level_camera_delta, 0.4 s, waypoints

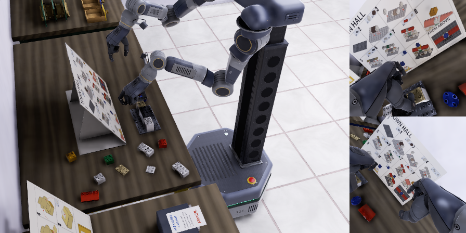R -237 1060 1504, 0 100 0, -80 0 -60, 35, tips 15 12 124, 15 81 126, 6 44 75, -9 40 66, -21 39 59. L -166 1179 1325, 0 100 1, 92 -1 39, 34, tips 15 -13 110, 15 -81 111, 6 -43 72, -10 -41 64, -21 -39 57. Base. Camera 1243, 1 69 73, 100 -1 0

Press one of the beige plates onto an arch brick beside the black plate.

R501499500500500500501t500499500i500500500m499500500r500500500l499500499 L500523500500500500500t500501501i500500500m500500502r500500502l501500502 B500500500
